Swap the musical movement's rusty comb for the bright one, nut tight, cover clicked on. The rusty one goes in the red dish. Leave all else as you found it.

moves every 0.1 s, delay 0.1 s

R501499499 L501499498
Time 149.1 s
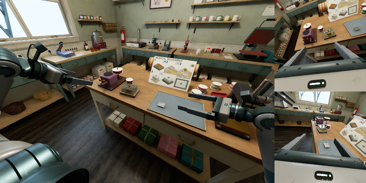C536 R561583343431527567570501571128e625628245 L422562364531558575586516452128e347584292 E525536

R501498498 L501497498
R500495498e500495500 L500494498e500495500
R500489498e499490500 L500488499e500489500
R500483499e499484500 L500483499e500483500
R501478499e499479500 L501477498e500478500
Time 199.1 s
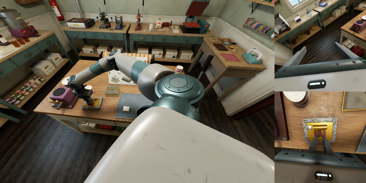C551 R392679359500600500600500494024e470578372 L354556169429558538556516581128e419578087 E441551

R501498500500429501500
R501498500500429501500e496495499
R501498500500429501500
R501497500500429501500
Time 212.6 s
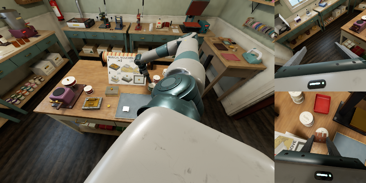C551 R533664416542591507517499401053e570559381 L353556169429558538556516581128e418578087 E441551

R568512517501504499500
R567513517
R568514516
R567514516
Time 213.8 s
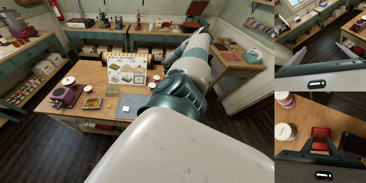C551 R592678432544590505511500401053e579553376 L353555169429558538556516581128e417578087 E441551

hold
hold
hold
hold
hold
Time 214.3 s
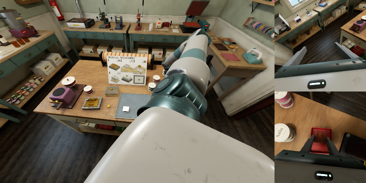C551 R593681432544590505511500401053e578555377 L353556169429558538556516581128e417578087 E441551

hold
R499498498
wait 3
R501499499
hold
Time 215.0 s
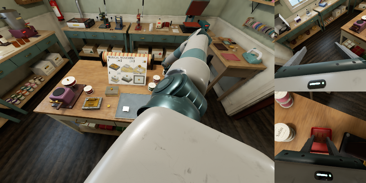C551 R592681432544590505511500401053e578555376 L353556169429558538556516581128e417578087 E441551

R501500499
R499507496500501499500
R498515494
R498521494
R499521496
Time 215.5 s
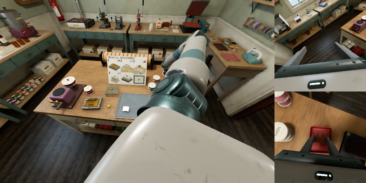C551 R592684431545589505510500401053e577556377 L353556169429558538556516581128e417578087 E441551

R500517498
R500513499
R501507499
hold
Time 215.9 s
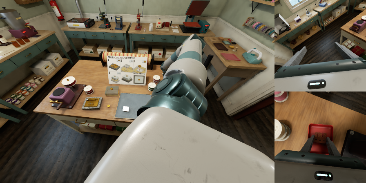C551 R592690430545589505510500401053e574561378 L353555169429559538556516581128e417578087 E441551

hold
hold
hold
R500500499500500500514
R500500499500500500508
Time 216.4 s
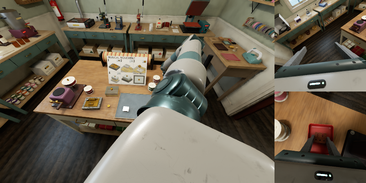C551 R592691431545589505510500401058e574562378 L353556169429558538556516581128e417578087 E441551

hold
hold
R501494499
R501483499
R498470499500499501500
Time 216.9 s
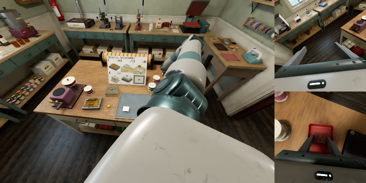C551 R592690430545589505510500401061e574562378 L353556169429559538556516581128e417578087 E441551

R491461498500496501500
R479459496499492502500e521471489 Le500501500
R464462494498486503500
R450468491498482504524
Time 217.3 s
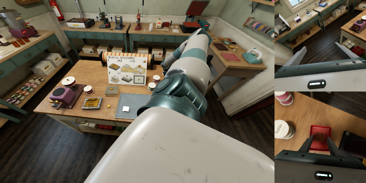C551 R589680430544590506514500401061e579553376 L353555169428558538556516581128e417578087 E441551

R441473487498478505500
R438479481499477504500
R437484473499478504500
R438489467499479503500
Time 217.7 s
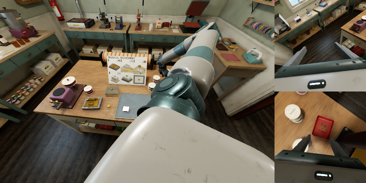C551 R571670427537592514537499407085e584547373 L353556169428558538556516581128e417578087 E441551

R439494462499480503500
R441497459500481502500
R442499457500482502500
R444501456501483501500
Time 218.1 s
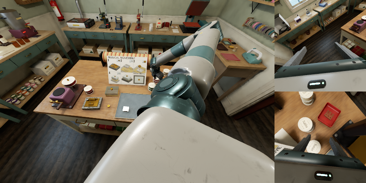C551 R550667415530593522558500419085e584546373 L353556169428558538556516581128e417578087 E441551

R445502455501484501500
R445503454501484501500
R446503454501484500500
R446503454501483500500
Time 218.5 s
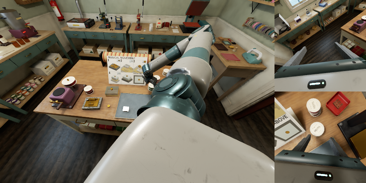C551 R530668400524593529573502432085e579551376 L353556169429559538556516581128e417578087 E441551

R445503454501484500500
R446503454502484500500
R446503454502484499500e454540515
R446502454503484499500
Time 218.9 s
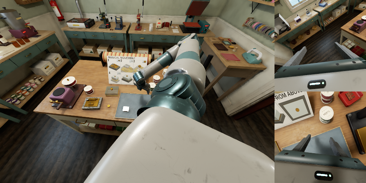C551 R514669386519592533584503445085e569563381 L353556169429559538556516581128e417578087 E441551

R445502454503484498500
R446503454503483498500
R447504453504483498500
R450505453504483498500e432547497
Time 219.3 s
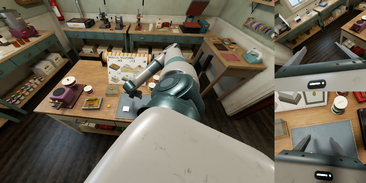C551 R493670369513591540594502465085e550578385 L353556169429559538556516581128e418578087 E441551

R455506455504484498500e434543493
R463508460504486498500e441537490
R472511466503488498500
R481513476503491498500
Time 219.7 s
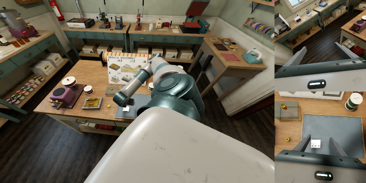C551 R477672354507588546599501484085e529593383 L353556169429559538556516581128e418578087 E441551

R491514486
R497512494501497500500
hold
R501503500
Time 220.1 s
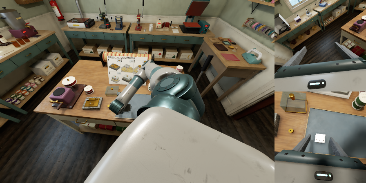C551 R472677348505587549600499491085e520600380 L354556169429559538556516581128e418578087 E441551

hold
hold
hold
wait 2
R502500501
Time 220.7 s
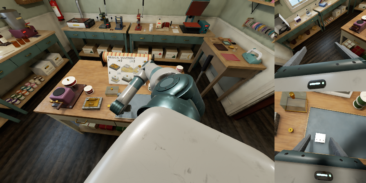C551 R472678348504587549600500492085e520601380 L353556169429558538556516581128e418578087 E441551

hold
hold
hold
R502508500500500500487
R502517499
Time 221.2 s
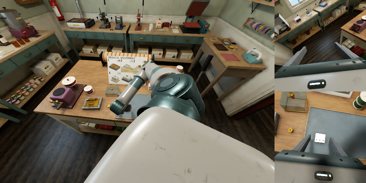C551 R472678348504587549600500492085e520601380 L353556169429558538556516581128e418578087 E441551

R502524498
R501524498
R501520499
R501515500
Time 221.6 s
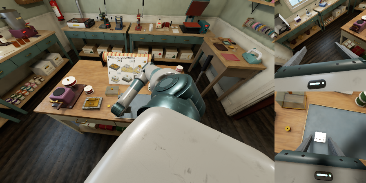C551 R472685347504587549600500492072e520604378 L353556169429559538556516581128e418578087 E441551

R502509500
hold
R501501500
hold
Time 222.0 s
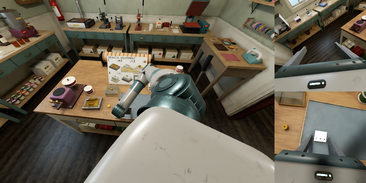C551 R472689347504587549600500492072e521605377 L353556169429559538556516581128e418578087 E441551

R501499500500500500470
R501499500
hold
hold
R501495500
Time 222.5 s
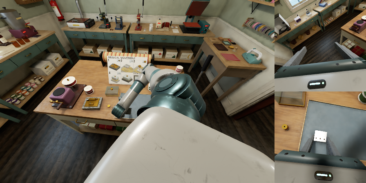C551 R472689347504587549600500492053e520605377 L353556169429558538556516581128e418578087 E441551

R501486500e498492505
R501478500
R501473500
R501475501
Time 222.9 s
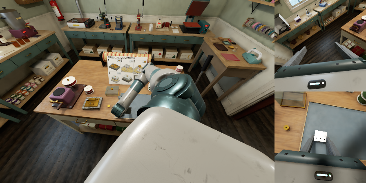C551 R472685347504587549600500492053e520604378 L353556169429558538556516581128e418578087 E441551

R501480500
R501487501
R501493500
hold
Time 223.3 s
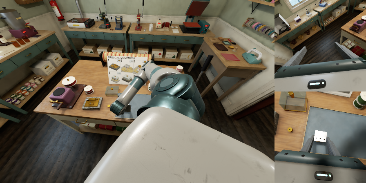C551 R472678347504587549600500492053e520601379 L353556169429558538556516581128e418578087 E441551

hold
hold
R491498501
R480497503
R464496506500499500500e474497500
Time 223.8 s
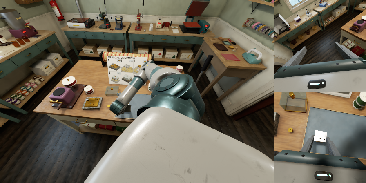C551 R472678347504587549600500492053e520601379 L353556169429558538556516581128e418578087 E441551

R453495508500498500500e467497498
R444495509e461496497
R440494509500498501500e460496495
R438494509500498501500e459495494
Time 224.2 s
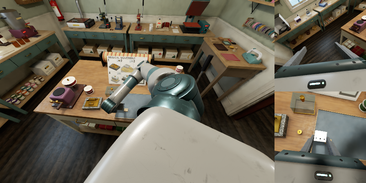C551 R457676350504587549600499494053e509600379 L353556169429559538556516581128e418578087 E441551

R437493509500497501500
R437494510500497501500
R437493510500497501500
R437493510500497501500
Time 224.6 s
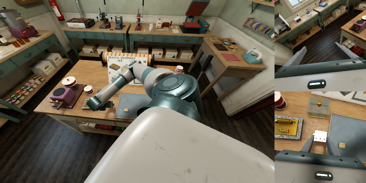C551 R436675353503587549600499496053e495599376 L354556169429558538556516581128e418578087 E441551

R437493510e458492486
R438493510500498501500e458491485
R440493510500498502500e460491484
R446494508500497502500
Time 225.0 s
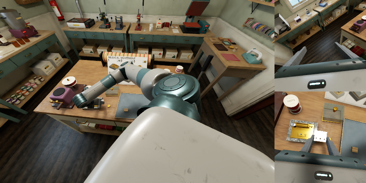C551 R414673357502587549600499499053e481597371 L354556169429559538556516581128e418578087 E441551

R453496507
R463501506500498501500
R473507505
R484510504
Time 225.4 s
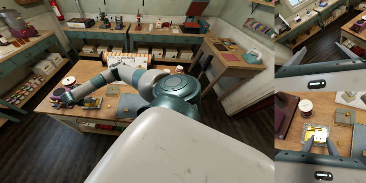C551 R397672359500587549600500501053e470595366 L354556169429558538556516581128e419578087 E441551

R493511502
R499508501
hold
hold
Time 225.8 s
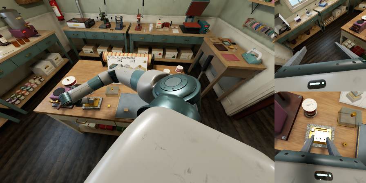C551 R392675360499587549600500501053e467596363 L354556169429559538556516581128e419578087 E441551

hold
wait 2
R502500500
R502502499
R502503499
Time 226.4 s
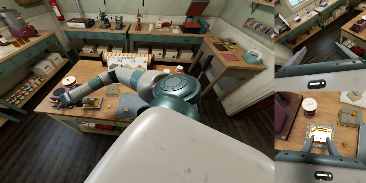C551 R392676360499587549600500502053e467597363 L354556169429558538556516581128e419578087 E441551

R502504500
R501505500
R501506500
R501507500
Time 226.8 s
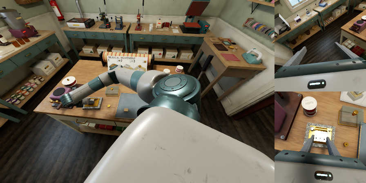C551 R392678360499587549600500501053e467597362 L354556169429558538556516581128e418578087 E441551

R502507501
R502507501
R501506501
R501506500
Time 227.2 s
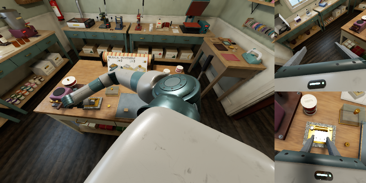C551 R392681360499587549600500501053e467599362 L354556169429559538556516581128e419578087 E441551

R501505500
hold
hold
R502502500500500500515
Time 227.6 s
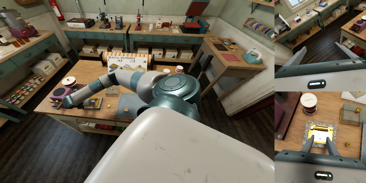C551 R392682360499587549600500501053e467600361 L354556169429558538556516581128e418578088 E441551

hold
hold
hold
R501497500
R501488500
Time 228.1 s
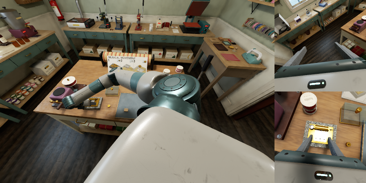C551 R392683360499587549600500502068e467600360 L354556169429559538556516581128e419578087 E441551

R503478501499498499492
R510472501497491496500
R519473501494482491500
R530482499490471486500
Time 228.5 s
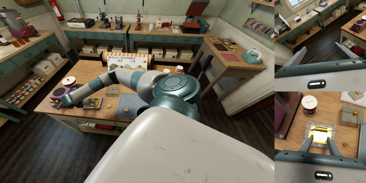C551 R393677360499588548600499504060e468597363 L354556169429558538556515581128e419578087 E441551

R539492499486461482500
R547499499483451480500e542475534
R553501498481444480500e548474534
R555501498480441483500e552474532
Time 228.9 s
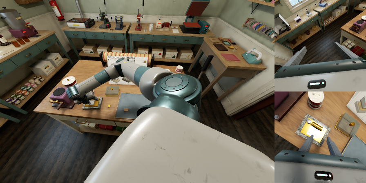C551 R404673359499594535588484545060e479590373 L354556169429558538556516581128e418578087 E441551

R554501497480441486500e553478527
R551503498481444490500e551482522
R546506498483449494500e545487516
R535516498487462497500
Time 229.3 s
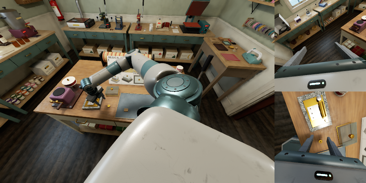C551 R419674359499599516543486589060e496582383 L354556169429558538556516581128e418578087 E441551

R522523499491475499500
R512526499495487499500
R505521500
R502512499
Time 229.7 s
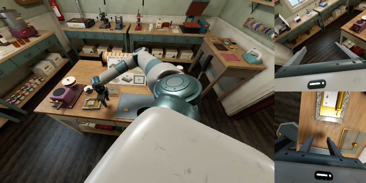C551 R431681358500600500499500600060e505582385 L354556169429558538556516581128e418578087 E441551

hold
R501501500
hold
hold
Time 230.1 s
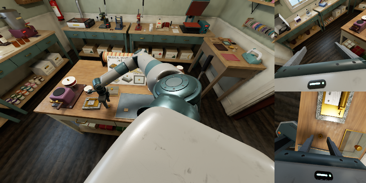C551 R431684358500600500498500600060e505584385 L354556169429559538556516581128e418578087 E441551

R501499500
R501502500500500500480
R501509500
R501516500
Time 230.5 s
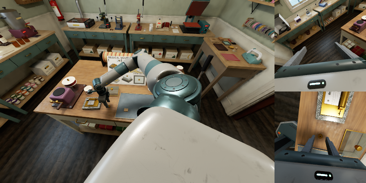C551 R431684358500600500498500600048e505584384 L354556169429558538556516581128e418578087 E441551

R501519500
R501518500
R501514500
R501510500
